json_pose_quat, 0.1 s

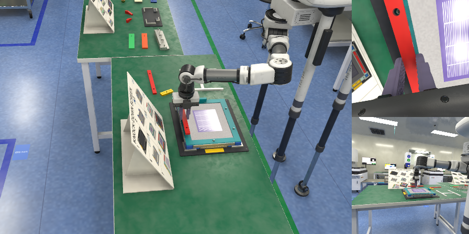R 733 196 868, 0 0 -100, -99 14 0, 19. Base. Camera 1148 1335 1905, -24 -72 -65, -96 28 5
{"arm": {"position": [0.733, 0.196, 0.868], "rotation": [0.001, -0.656, 0.755, 0.001], "gripper": 0.019}, "base": [0.000, 0.000, 0.000]}

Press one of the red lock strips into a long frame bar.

{"arm": {"position": [0.732, 0.196, 0.862], "gripper": 0.008}}
